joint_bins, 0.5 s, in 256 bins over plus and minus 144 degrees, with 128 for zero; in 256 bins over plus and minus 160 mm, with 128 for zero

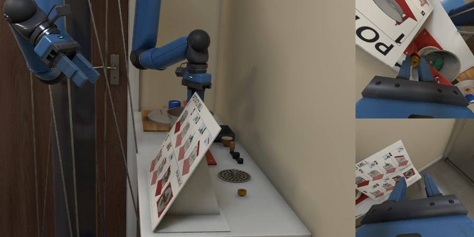R joints 44 -9 139 47 -102 133, 410 -314 364, 70 33 -64, 42 -91 0, 47. L joints -7 -16 129 0 -113 90, 319 184 200, 0 0 -100, -99 13 0, 24. Torso joints 830. Base. Camera 1234 -899 537, -65 71 -26, 73 68 4

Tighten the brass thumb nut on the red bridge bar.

128 128 128 128 128 128 127 128 128 128 128 128 75 48 128 128 128 128
